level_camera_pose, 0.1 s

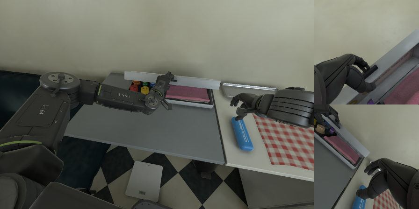R 298 349 302, 3 98 18, 17 -18 97, 50, tips 12 8 105, 20 70 106, 5 71 105, -8 33 55, -18 33 50. L 66 373 520, 36 54 76, -23 84 -49, 38, tips 13 -14 104, 20 -65 105, 5 -64 105, -9 -34 55, -18 -33 50. Base. Head 16 46. Camera 511, 0 72 69, 100 0 0
R574587325503598518517482597050t500500500i500500500m500500500r500500500l500500500 L517593380536554576477584451038t500500500i500500500m500500500r500500500l500500500 B500500500 E500500

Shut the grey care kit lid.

R575587326503598518517482597050r500501499 L517590383535559573475581447039m500497501 E499500
